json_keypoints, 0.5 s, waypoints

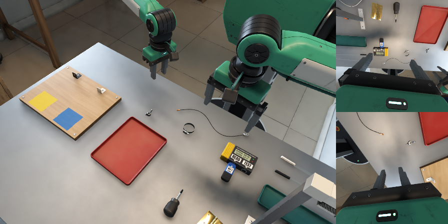R 450 -201 127, 0 0 -100, 99 -17 -1, 38. L 567 128 291, 0 0 -100, 0 -100 0, 110. Base. Camera 964 237 750, -50 -37 -78, -66 75 7
{"right": {"points": [450.8, -201.6, 247.3, 421.8, -196.7, 127.5, 478.7, -206.2, 127.2]}, "left": {"points": [566.9, 127.8, 410.5, 566.6, 63.0, 290.4, 566.6, 193.0, 290.6]}, "base": [0.0, 0.0, 0.000]}

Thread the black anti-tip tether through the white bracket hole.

{"right": {"points": [433.7, -138.4, 204.3, 421.0, -111.7, 84.5, 446.0, -163.8, 84.2]}, "left": {"points": [565.8, 127.7, 411.5, 565.7, 62.9, 291.5, 565.6, 192.9, 291.6]}, "base": [0.3, -0.1, 0.000]}
